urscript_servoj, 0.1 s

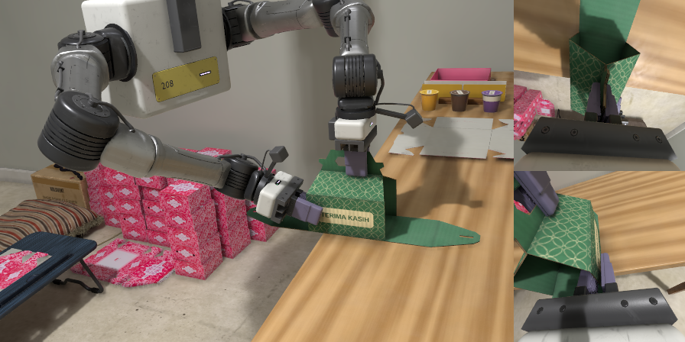R joints 83 38 -122 115 -15 -61 -63, 556 -118 826, 89 29 -34, 29 -95 -5, 9. L joints 99 -1 -115 62 111 -73 74, 606 -50 901, 0 0 -100, 30 -96 0, 3. Torso joints 253. Base. Camera 1110 -820 1282, -65 66 -38, 73 67 -10
servoj([1.4484, 0.6560, -2.1308, 2.0063, -0.2665, -1.0615, -1.1067]) # right
rq_move(230) # right
servoj([1.7345, -0.0170, -2.0094, 1.0741, 1.9401, -1.2687, 1.2983]) # left
rq_move(246) # left
set_torso([0.253])
set_base([0.000, 0.000, 0.0000])

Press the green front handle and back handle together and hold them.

servoj([1.4515, 0.6625, -2.1342, 2.0254, -0.2642, -1.0737, -1.1145]) # right
rq_move(229) # right
servoj([1.7320, -0.0172, -2.0113, 1.0755, 1.9379, -1.2663, 1.2973]) # left
rq_move(254) # left
